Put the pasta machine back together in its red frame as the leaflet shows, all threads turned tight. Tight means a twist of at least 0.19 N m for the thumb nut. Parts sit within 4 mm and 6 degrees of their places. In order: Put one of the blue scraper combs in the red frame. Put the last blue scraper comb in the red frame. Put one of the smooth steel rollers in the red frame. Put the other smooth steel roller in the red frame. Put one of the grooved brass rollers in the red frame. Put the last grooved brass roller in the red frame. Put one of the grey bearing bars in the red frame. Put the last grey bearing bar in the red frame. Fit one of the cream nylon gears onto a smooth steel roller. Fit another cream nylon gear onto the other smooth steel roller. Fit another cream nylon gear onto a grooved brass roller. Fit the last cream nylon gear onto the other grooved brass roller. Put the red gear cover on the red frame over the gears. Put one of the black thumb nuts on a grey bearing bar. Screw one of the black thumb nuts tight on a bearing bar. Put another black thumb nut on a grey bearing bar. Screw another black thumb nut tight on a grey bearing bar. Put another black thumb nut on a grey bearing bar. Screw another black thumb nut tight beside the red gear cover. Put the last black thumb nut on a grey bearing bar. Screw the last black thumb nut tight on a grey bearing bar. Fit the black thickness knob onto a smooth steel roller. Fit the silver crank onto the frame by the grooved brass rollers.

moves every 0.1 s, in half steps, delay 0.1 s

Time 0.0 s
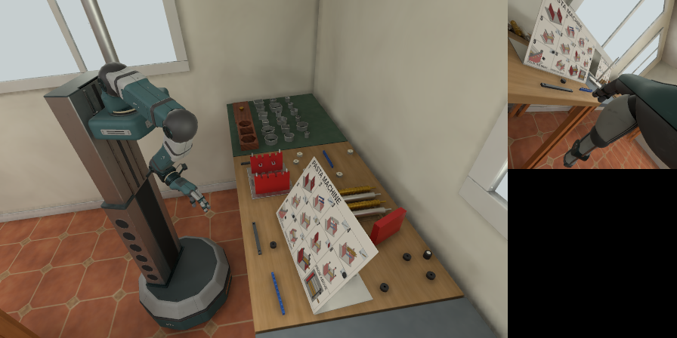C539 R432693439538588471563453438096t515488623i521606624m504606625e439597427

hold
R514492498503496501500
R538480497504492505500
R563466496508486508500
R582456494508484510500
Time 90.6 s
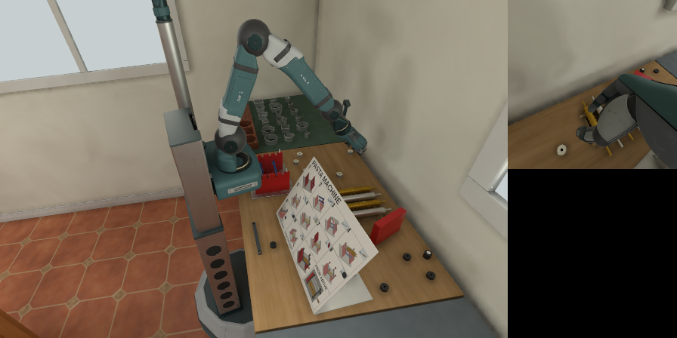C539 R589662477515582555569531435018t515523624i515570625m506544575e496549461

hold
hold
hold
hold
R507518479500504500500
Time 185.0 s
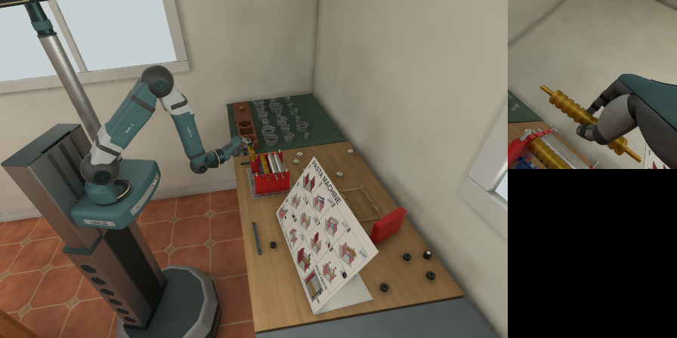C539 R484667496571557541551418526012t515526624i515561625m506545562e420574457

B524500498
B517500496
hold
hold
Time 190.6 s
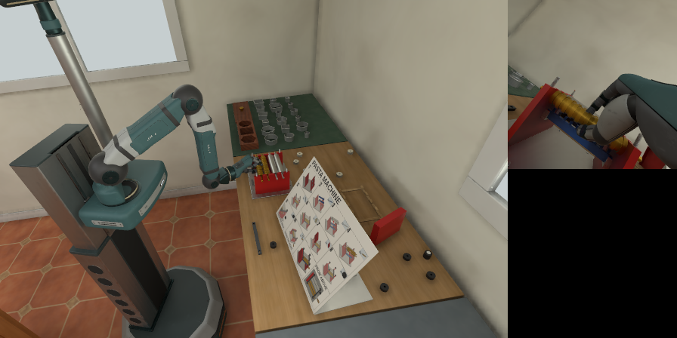C539 R491692495564564542561424523014t515525624i515562625m506545562e439592461

Ri500504500
hold
Rt500501500
Ri499503500
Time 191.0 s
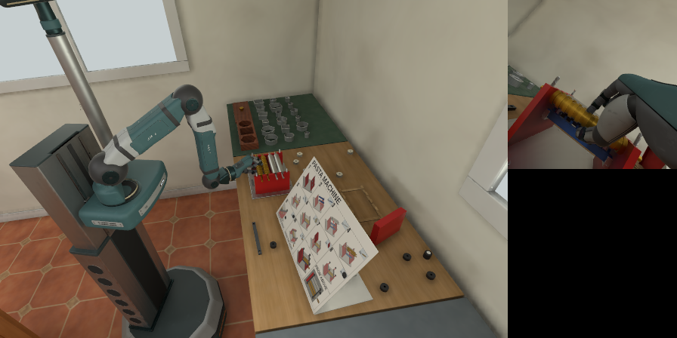C539 R491692495564564542561424523018t515522624i516565625m506545562e439592461

R497498500
R489488496i499503500
R478476492t500501500i500503500m500499503
R475462491i500501500m500499506
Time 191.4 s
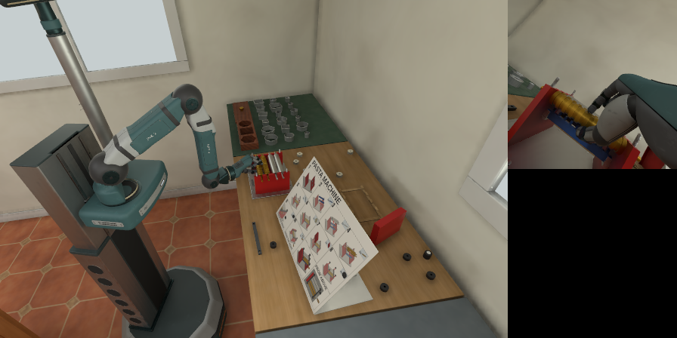C539 R490691494564565542561424523018t515523624i515568625m506545562e438589461

R482454493t500501500
R492450496500500500500t500501500m500499504
R497462500m500500502
R498480501t500501500m500500502
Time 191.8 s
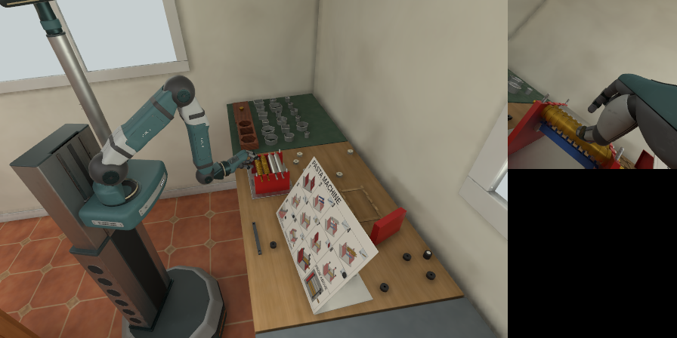C539 R487683493564565542561425524017t515524624i515569625m506544568e434582459

Rm500500502
Rm500500502
Rm500500502
Rt500499500i500502500
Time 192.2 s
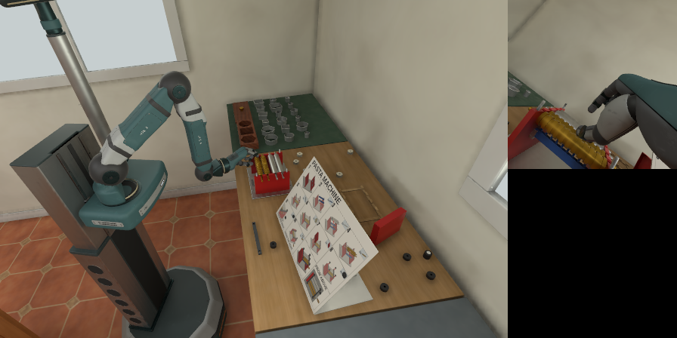C539 R486680493563565542561425524016t515525624i515569625m506543571e432580458

Rt500491502i500511502m500500502
Rt500478502i500523502
Rt500472500i500527499m500500502
Rt500472497i501525496m500500502
hold
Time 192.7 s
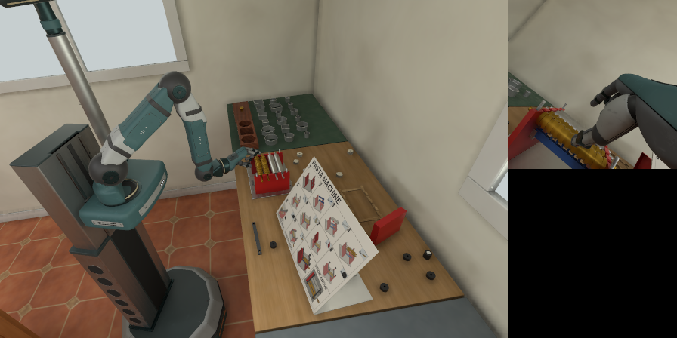C539 R486680493563565542561424524052t515501626i515594626m506543573e432580458

hold
hold
hold
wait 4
B499500503
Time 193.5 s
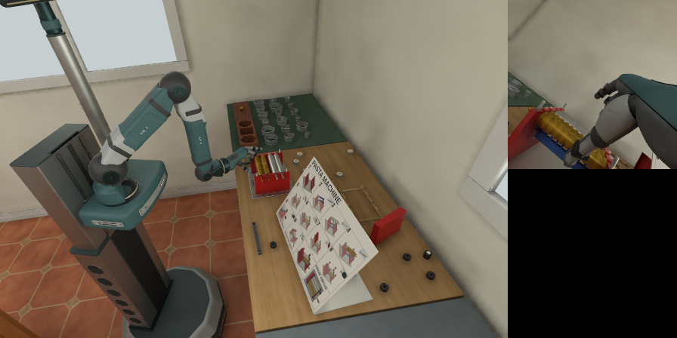C539 R486680493563565542561424524071t515488623i515606624m506543574e432580458

B496500513
B491500528
B486499543
B481499556
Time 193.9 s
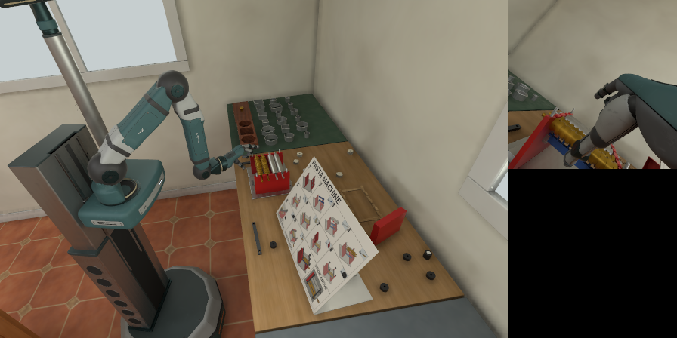C539 R481680500561565546560425527071t515488623i515606624m506543574e429580461

R498498501 B478499565
B477498571
R498500501 B476498576
R498500501500500500500 B475498575
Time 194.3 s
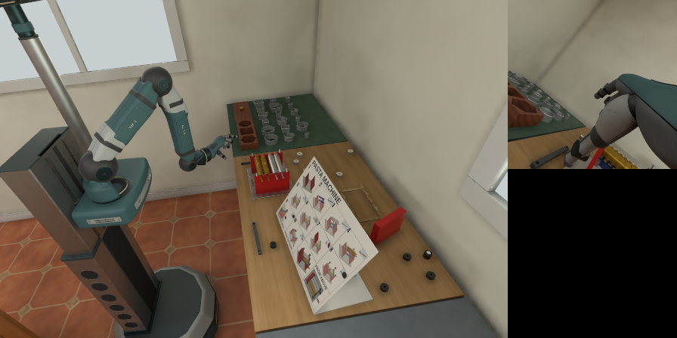C539 R455680524551565557553425538071t515488623i515606624m506543574e413580474

B476498571
B478499565
B481499555
B485499545
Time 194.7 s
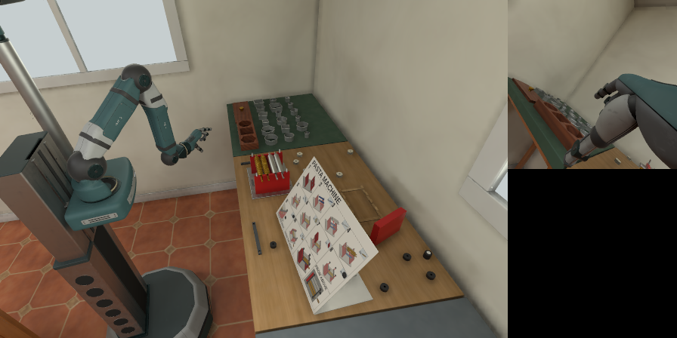C539 R423680542539565566545425548071t515488623i516606624m506543574e392580486

R502500498 B490499532
B495500516
B503500509
R504500499 B516500517
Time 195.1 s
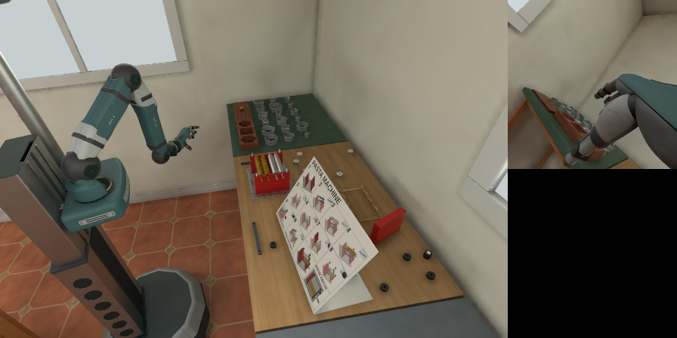C539 R410680547533565569541424551071t515488623i516606624m506543574e382580489

R502502502 B532501535
B546502551
R500502504 B555503560
B557503563
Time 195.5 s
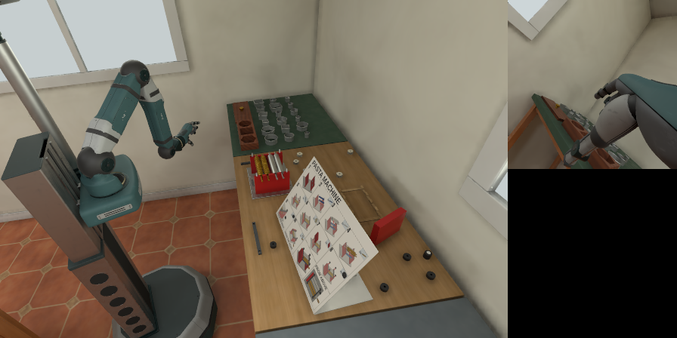C539 R410680561526565572535424555071t515488623i516606624m506543574e387580498

B555503561
B548502552
B536501538
R500498498 B521501522
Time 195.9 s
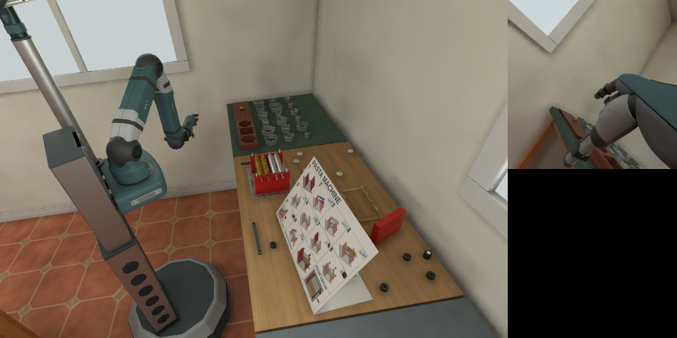C539 R407680581513565575525425561071t515488623i516606624m506543574e394580516

hold
R499498496
hold
hold
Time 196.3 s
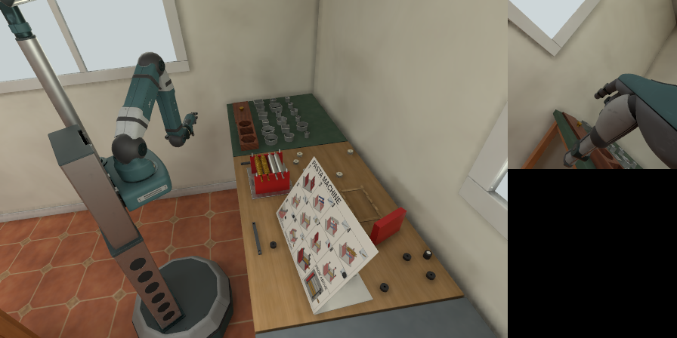C539 R405680584512565575524424561071t515488623i516606624m506543574e395580521

hold
hold
hold
hold
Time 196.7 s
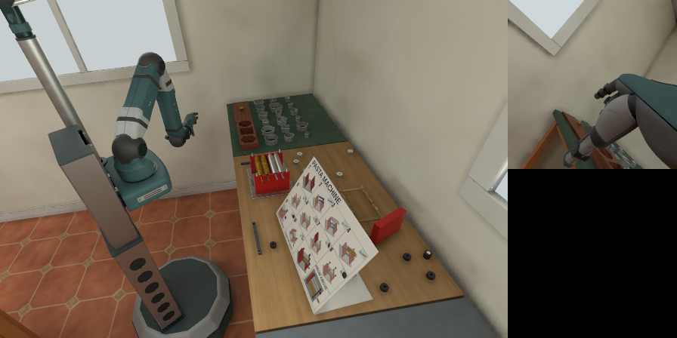C539 R406680584512565575524425561071t515488623i516606624m506543574e395580520

hold
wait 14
R524494488496506497500t500502500i500496501
R551488474495512495500t500511501i500482498
R574480462491516494500t500515501i500482497
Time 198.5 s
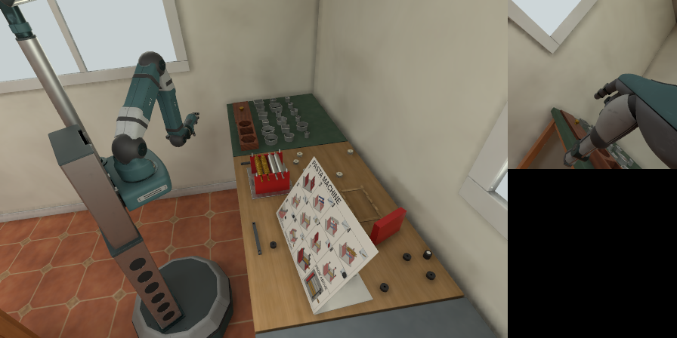C539 R409680583514566574524425562068t515490623i516603624m506543574e396579520

R587478456489520494500t500514497i500485490
R592476451487522494500t500512491i501487485
R594476447487522494500t501513483i501489487
R593476441487522494500i501490493
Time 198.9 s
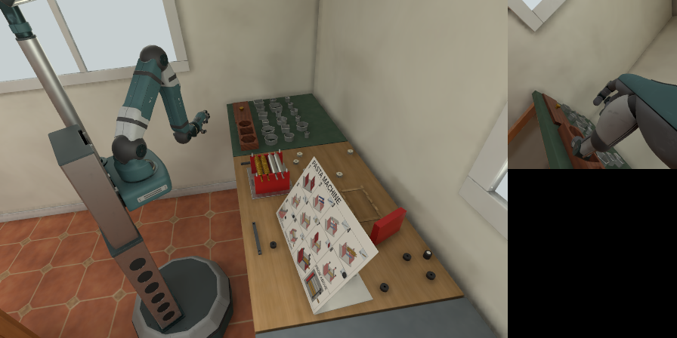C539 R429675572529571564531430564034t516511616i516577609m506543574e404570508

R590476436487522494500t501511490i501491498
R587476432485522493500t501511496i501490500
R587476432485522495500t501510499i501495500
R588480428485524495500t500507500i499500500
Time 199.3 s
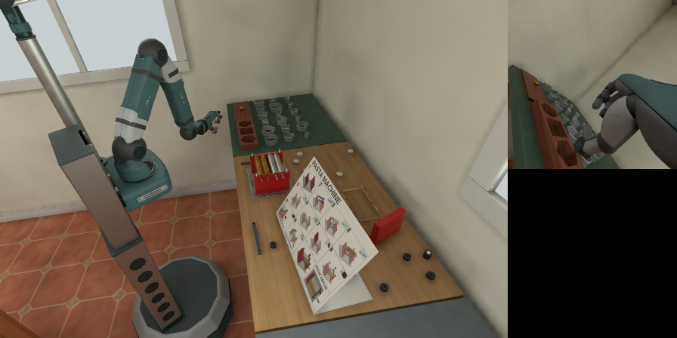C539 R446670560540575553537434565018t517522606i517567608m506543574e407564499

R586486426487524496500t499499500i500498499m500500499
R584492423484524497500t499498500i500498500m499500500
R582498423484522499500t500501500
R581498421484522499500t501503500m500500501
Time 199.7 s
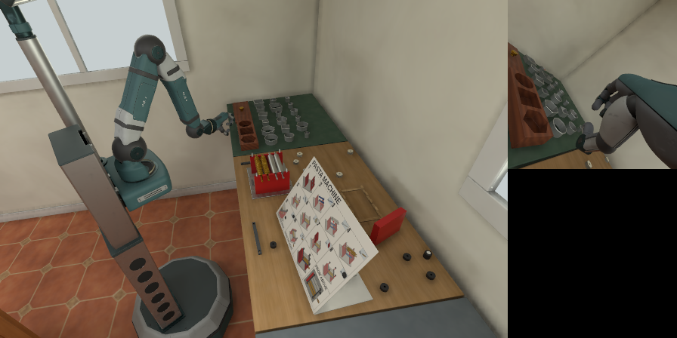C539 R465668542549579536548441565015t516524607i517565608m506543574e411558485

R579498416484522499500t501504500
R574498411484522499500t500502499i500497499m500501500
R569500406484522499500t500506497i501492497m500500497
R565498406484522501500t500501499i500498499m500501500
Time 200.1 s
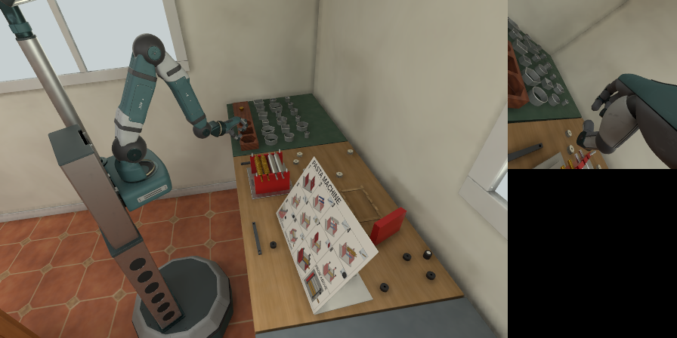C539 R479668527553582521557447563010t517528606i518564607m506543574e413556479

R563498403485522504500t500500501i499502501m500500501
R558498400485522504500i499504502
R551500395485520504500
R547500394485520504500
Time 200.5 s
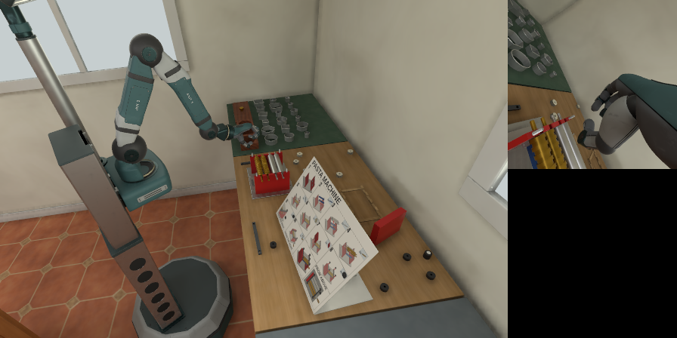C539 R491668507553584504567455559009t517529606i518564608m506544574e414554471

R543498392485520506500
R537498391485520506500
R532498388487520506500
R526500387487520506500
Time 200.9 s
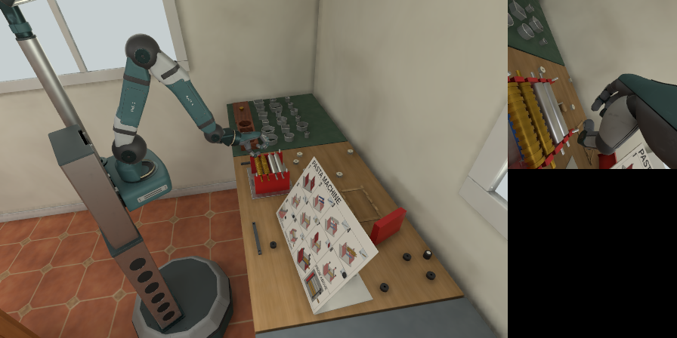C539 R499668485549586488577463553010t517529607i518564608m506543574e414553463

R522500386486520508500
R516506385486520508500
R512514386488520508500
R503532391488518508500
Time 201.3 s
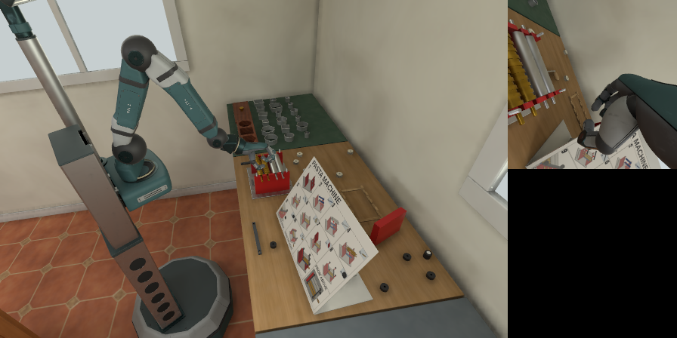C539 R502669461542587474585472544010t517529607i518564608m506543574e414552457

R496548396490516510500
R491560401490516508500
R488562403492516509500
R486564404492516509500
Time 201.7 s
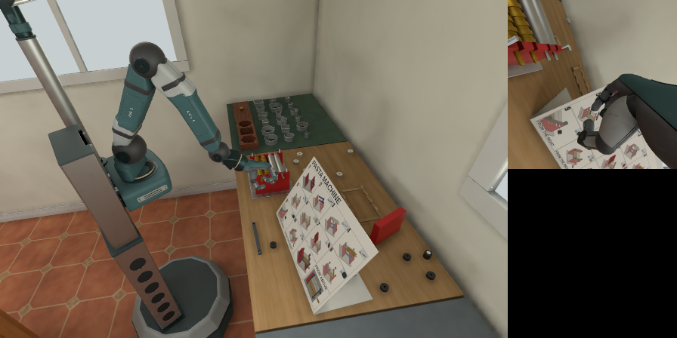C539 R501679441533587464591481535010t517529607i518564608m506543574e420556450

R482564406492514509500
R476564406492514509500
R469562409494514511500
R466562413494514511500
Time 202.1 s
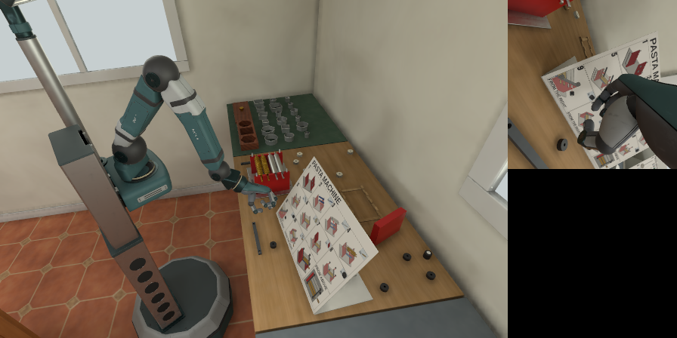C539 R496694419520587456596490525010t517529607i518564608m506543574e432565439

R470558418494514509500
R475548431497512508500
R479536446497510506500
R487520469
